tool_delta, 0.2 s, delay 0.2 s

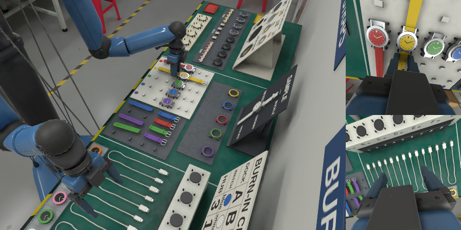R -161 667 267, 33 92 -19, -50 0 -87, 94. L 33 838 945, 0 100 0, -42 0 -91, 27. Camera 858, 2 78 63, 100 -2 0

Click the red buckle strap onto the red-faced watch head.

R500500500 L507534474
